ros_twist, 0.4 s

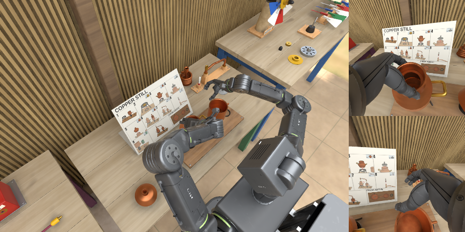R 523 -300 243, 27 46 -84, 87 -50 0, 60, tips 13 3 104, 20 75 105, 5 76 105, -8 33 55, -18 33 50. L 456 -117 226, 28 -42 -86, -84 -55 0, 78, tips 11 6 104, 19 -84 105, 5 -85 105, -9 -36 47, -19 -35 43. Base. Camera 95 333 1099, 42 -39 -82, -68 -73 0

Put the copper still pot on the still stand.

right_twist: {linear: {x: 0.000, y: 0.000, z: 0.000}, angular: {x: 0.00, y: 0.00, z: 0.00}}
right_gripper: {position: 0.061}
right_thumb: {thumb_x: 0.000, thumb_y: 0.000, thumb_z: 0.000}
right_index: {index_x: 0.000, index_y: 0.000, index_z: 0.000}
right_middle: {middle_x: 0.000, middle_y: 0.000, middle_z: 0.000}
right_ring: {ring_x: 0.000, ring_y: 0.000, ring_z: 0.000}
right_little: {little_x: 0.000, little_y: 0.000, little_z: 0.000}
left_twist: {linear: {x: 0.001, y: 0.000, z: -0.022}, angular: {x: 0.00, y: 0.00, z: 0.01}}
left_gripper: {position: 0.063}
left_thumb: {thumb_x: 0.003, thumb_y: -0.001, thumb_z: -0.001}
left_index: {index_x: 0.000, index_y: 0.000, index_z: 0.000}
left_middle: {middle_x: 0.000, middle_y: 0.000, middle_z: 0.000}
left_ring: {ring_x: 0.000, ring_y: 0.000, ring_z: 0.000}
left_little: {little_x: 0.000, little_y: 0.000, little_z: 0.000}
cmd_vel: {linear: {x: 0.000, y: 0.000}, angular: {z: 0.000}}
